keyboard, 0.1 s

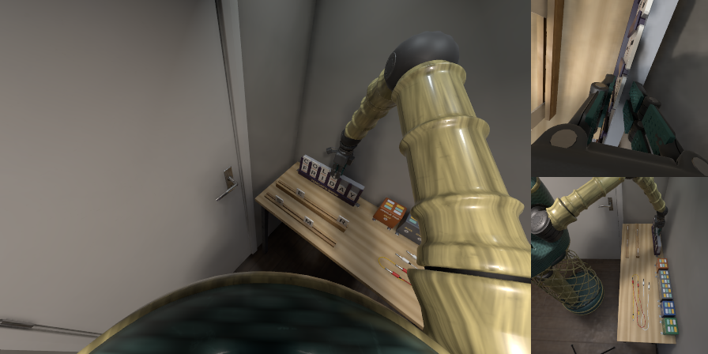R 372 760 713, 0 100 0, 67 0 74, 24. Base. Head 2 48. Camera 1691, 0 74 67, 100 0 0

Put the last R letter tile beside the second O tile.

> r3
